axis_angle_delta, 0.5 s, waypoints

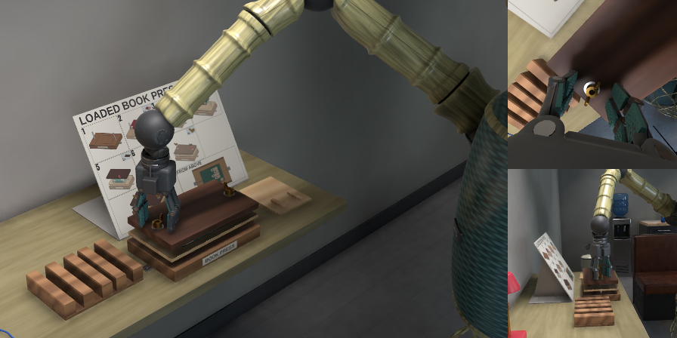R 834 -212 125, 0 -1 -100, -98 21 0, 60. Camera 629 1368 1139, -1 -87 -49, -100 0 3

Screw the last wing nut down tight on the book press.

position: 0.0 0.0 -0.1; rotation: 0.00 0.00 1.00 63.0
